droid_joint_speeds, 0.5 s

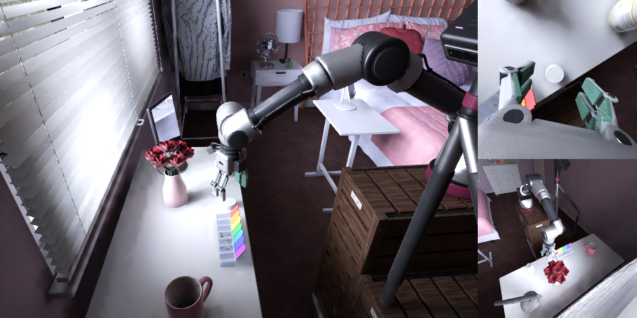R joints -91 56 68 -4 55 -125, 328 638 74, 6 2 -100, 62 -78 2, 85. Camera -438 691 667, 84 -9 -53, -10 -100 1

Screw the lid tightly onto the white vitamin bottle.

[0.01, 0.04, -0.09, 0.08, 0.07, -0.10, 0.24]
